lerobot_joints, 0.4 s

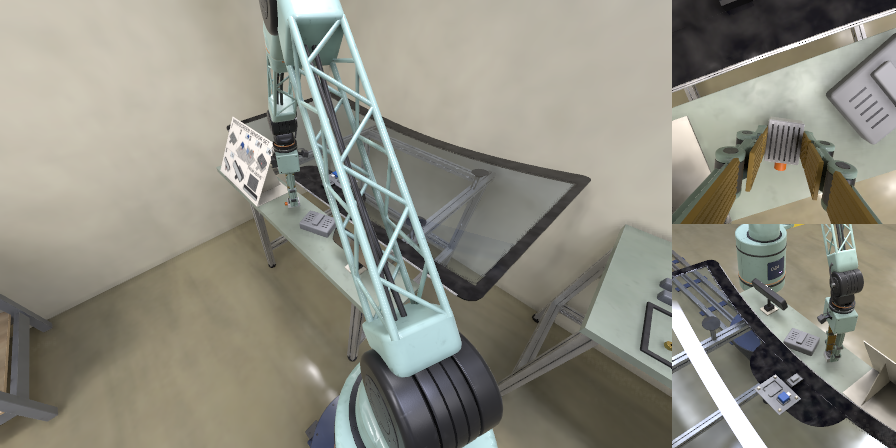R joints 20 47 93 0 39 -83, 823 -291 8, 1 -1 -100, -89 46 -1, 43. Torso joints 151. Camera 42 155 683, 54 -49 -69, -67 -74 0
{"j1.pos": 20.1, "j2.pos": 47.5, "j3.pos": 93.3, "j4.pos": -0.2, "j5.pos": 38.7, "j6.pos": -82.6, "grip.pos": 24, "t1.pos": 150.6}

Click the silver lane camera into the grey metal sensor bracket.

{"j1.pos": 23.3, "j2.pos": 45.1, "j3.pos": 89.4, "j4.pos": 0.1, "j5.pos": 45.5, "j6.pos": -52.0, "grip.pos": 17, "t1.pos": 150.7}
